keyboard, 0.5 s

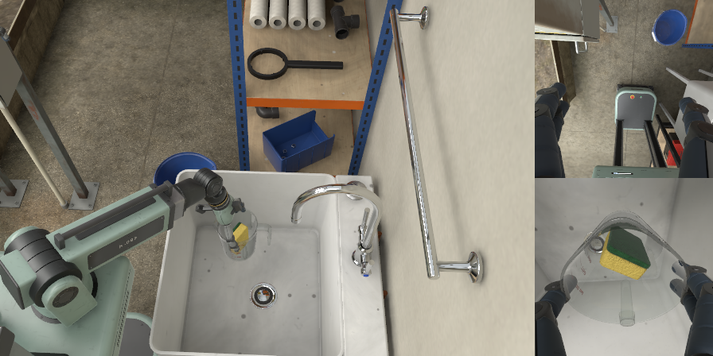R -89 1331 720, 26 97 -1, 4 0 100, 111, tips 0 -65 146, 12 63 147, -12 63 147. L -774 923 1080, 0 100 0, 100 0 -4, 126, tips 0 75 145, 12 -74 147, -12 -74 147. Camera 1608, 0 83 56, 100 0 0

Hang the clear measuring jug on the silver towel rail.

R> d2 r7 x15 L> a1 r1
